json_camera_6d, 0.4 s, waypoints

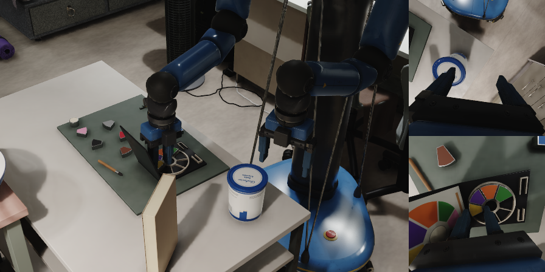R -114 65 1493, -6 81 58, 79 -31 52, 33. L 182 60 1296, -1 79 61, 87 31 -39, 94. Base. Camera 1004, 1 -79 -61
{"right": {"position": [-0.114, 0.065, 1.493], "rotation": [-0.603, -0.492, 0.628, 0.795, -0.309, 0.522], "gripper": 0.033}, "left": {"position": [0.182, 0.060, 1.296], "rotation": [0.496, -0.528, 0.690, 0.869, 0.306, -0.390], "gripper": 0.094}, "base": [0.000, 0.000, 0.000]}

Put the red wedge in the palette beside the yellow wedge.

{"right": {"position": [-0.148, 0.014, 1.506], "rotation": [-0.481, -0.537, 0.693, 0.876, -0.256, 0.409], "gripper": 0.042}, "left": {"position": [0.182, 0.060, 1.296], "rotation": [0.496, -0.528, 0.690, 0.869, 0.306, -0.390], "gripper": 0.094}, "base": [0.000, 0.000, 0.000]}
